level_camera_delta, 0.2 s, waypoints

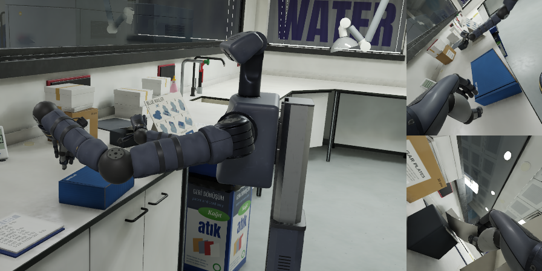R -296 508 2226, 3 44 90, -37 -83 42, 0, tips 16 42 123, 21 54 125, 4 51 125, -12 48 121, -27 49 110. L -417 459 1425, 1 100 8, -7 9 -99, 29, tips 15 -25 124, 21 -69 125, 4 -69 125, -12 -70 122, -27 -72 109. Base. Camera 622, 1 23 97, 100 -6 0

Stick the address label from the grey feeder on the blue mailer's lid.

R491475474500500500500t501507498i500494498m500496498r500500500l500500500 L500500500500500500499t500500500i500500500m500500500r500500500l500500500 B500500500
